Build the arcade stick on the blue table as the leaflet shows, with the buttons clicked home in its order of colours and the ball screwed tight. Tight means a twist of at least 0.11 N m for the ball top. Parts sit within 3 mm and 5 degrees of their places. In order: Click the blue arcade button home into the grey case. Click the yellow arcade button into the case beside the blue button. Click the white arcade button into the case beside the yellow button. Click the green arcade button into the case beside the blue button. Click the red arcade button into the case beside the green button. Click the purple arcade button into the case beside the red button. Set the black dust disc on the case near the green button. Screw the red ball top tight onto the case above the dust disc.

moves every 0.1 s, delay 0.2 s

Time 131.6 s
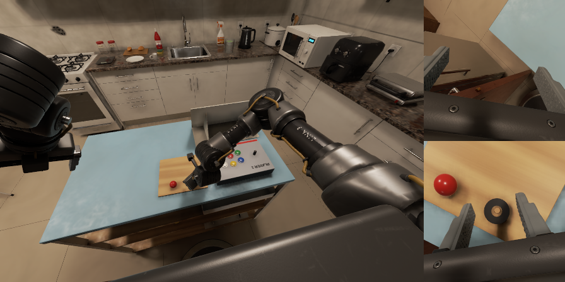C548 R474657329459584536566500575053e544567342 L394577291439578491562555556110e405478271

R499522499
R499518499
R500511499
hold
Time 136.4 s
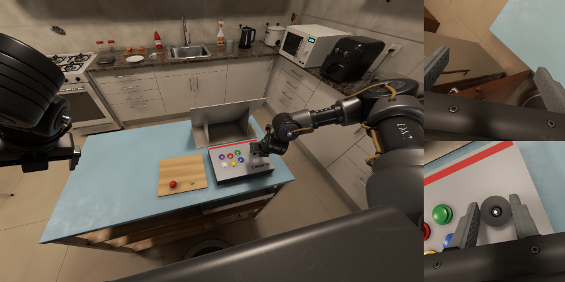C548 R557650366497584555600500505038e613556331 L394577291439578491562555556110e405478270

R500509500
hold
hold
hold
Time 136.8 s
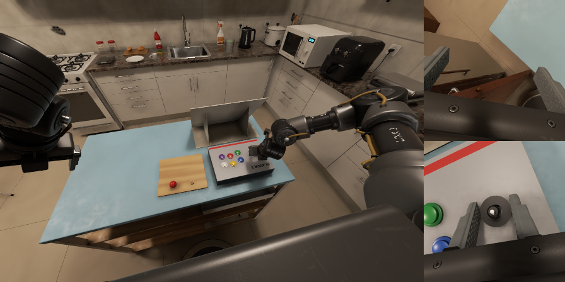C548 R557655366497584555600500505038e612559330 L394577291439578491562555556110e405478270

R500499500500500500514
hold
hold
hold
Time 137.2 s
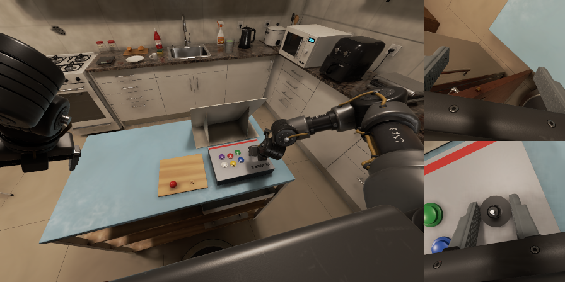C548 R558655366497584555600500505049e612559331 L394577291439578491562555556110e405478270

R500492499
R500478499
R494467499499499500500e495474504
R483463497498497499500e483470511
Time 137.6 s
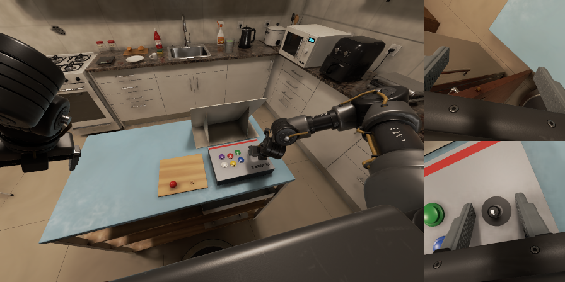C548 R558651365497584555600500505052e613556330 L394577291439578491562555556110e405478270

R468471494496493497500e467473518
R453487490495489496500e452483524
R444499488493487495500
R440503486492487495500
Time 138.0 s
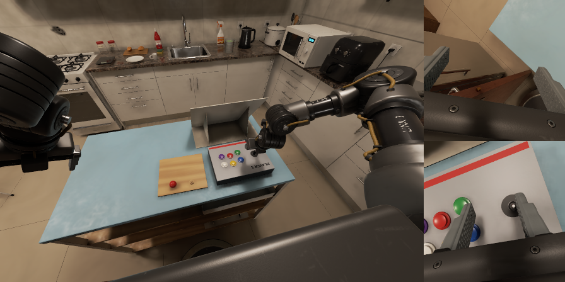C548 R546640363495586551599498514052e602546337 L394577291438578491562555556110e405478271

R440503485493486495500
R442502483493486496500e442496512
R442502482493486496500
R443502481493487496500
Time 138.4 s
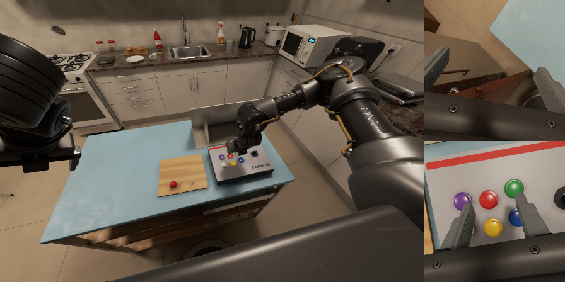C548 R522641357492591540594494534052e577545343 L394577291438578491562555556110e405478270

R443503479493486495500
R443503478492486495500
R444502476493486496500
R446501475493487496500e449499492
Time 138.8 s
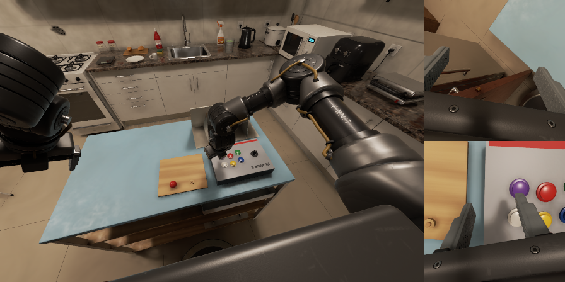C548 R498642348492595529585492552052e554545344 L394577291438578491562555556110e405478270

R447502473493486496500e448501489
R447502472493486496500e449502486
R448502470493487496500e448503482
R449502470493487496500
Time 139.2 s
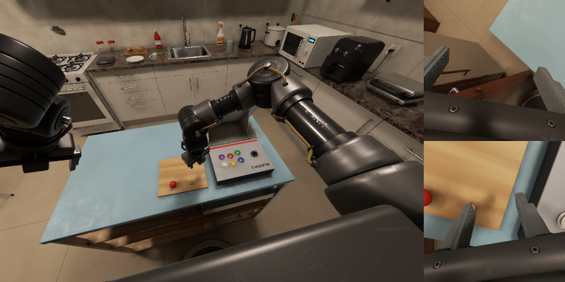C548 R476644337493598517573493568052e532546339 L394578291438578491562555556110e405478271

R451507471493485496500
R458519474492484495500
R470527481493486496500
R485529490495490497500
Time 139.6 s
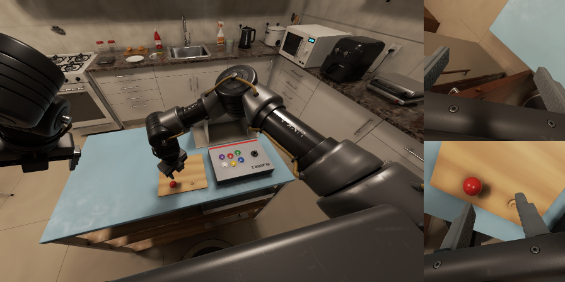C548 R457647326497600506557497582052e512550330 L394577291439578491562555556110e405478270

R496522497497494499500
R501511500498497500500
hold
hold
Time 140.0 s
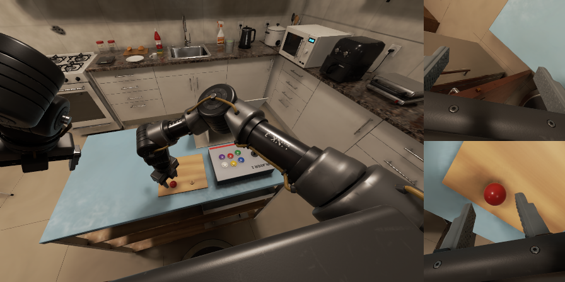C548 R453656323500600500548500588052e506557325 L394577291439578491562555556110e405478270

hold
R499511500
R500522501
R500527501
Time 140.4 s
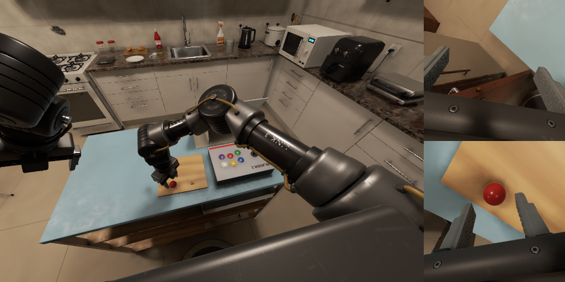C548 R453657323500600500548500588052e506558326 L394577291439578491562555556110e405478270

R500522501e498522496
R500514500e500518498
hold
R501501500501500500500
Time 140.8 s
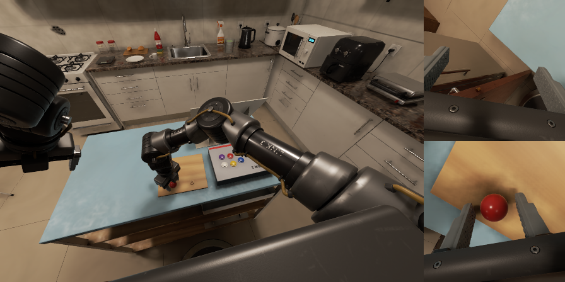C548 R453667323500600499548501588052e506566324 L394577291439578491562555556110e405478270

R500500499501500500460
R500500500500500500460
R500499500500500500460
R501500500500500500460
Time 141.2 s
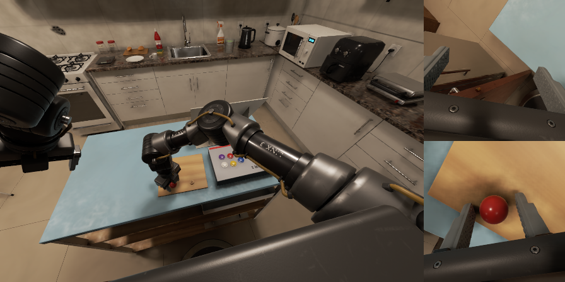C548 R453667323500600500548500588040e505566324 L394577291439578491562555556110e405478270

hold
R500500500
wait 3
R500486500
R500471500
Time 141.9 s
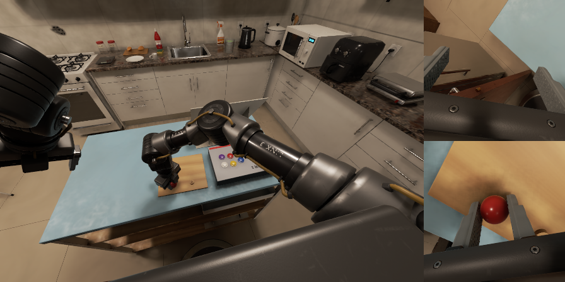C548 R453667323500600500548500588032e506566324 L394577291439578491562555556110e405478270

R501455500
R502448500
R510449505500497499500
R520457510499494499500
